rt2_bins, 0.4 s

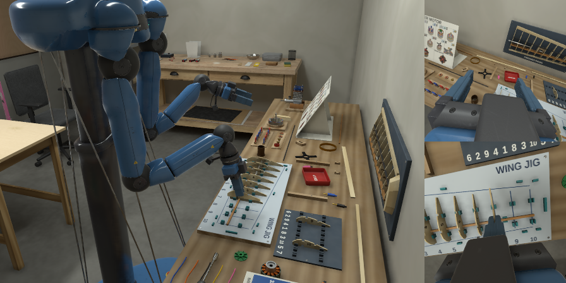R 422 -93 88, 25 -7 -97, -26 -97 0, 2. L 467 330 311, 94 0 -34, 0 -100 0, 94. Base. Camera 403 -1171 752, -7 92 -40, 100 6 -2

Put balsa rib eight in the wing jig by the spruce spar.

0 124 130 107 128 128 128 254 128 128 128 128 128 128 0 128 128 128
